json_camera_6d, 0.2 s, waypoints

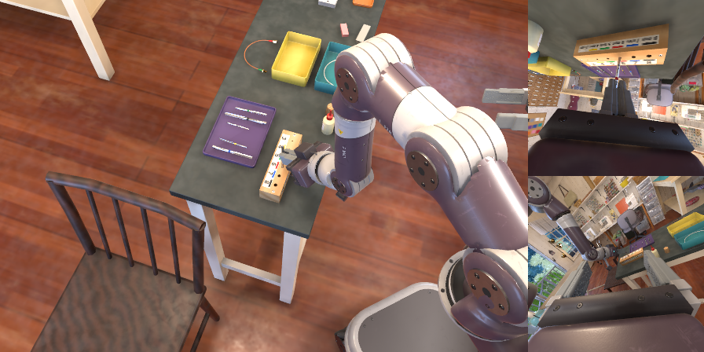R 454 -133 931, -99 -7 13, 14 -58 80, 94. L 54 -43 1085, -50 -19 84, -74 60 -30, 5. Camera 1041, -1 -47 -88
{"right": {"position": [0.454, -0.133, 0.931], "rotation": [-0.022, -0.812, -0.583, 0.143, -0.579, 0.802], "gripper": 0.094}, "left": {"position": [0.054, -0.043, 1.085], "rotation": [0.449, 0.777, 0.441, -0.741, 0.600, -0.303], "gripper": 0.005}}

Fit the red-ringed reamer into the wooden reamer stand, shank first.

{"right": {"position": [0.454, -0.133, 0.931], "rotation": [-0.022, -0.812, -0.584, 0.143, -0.580, 0.802], "gripper": 0.094}, "left": {"position": [0.054, -0.042, 1.086], "rotation": [0.448, 0.777, 0.441, -0.741, 0.600, -0.303], "gripper": 0.000}}
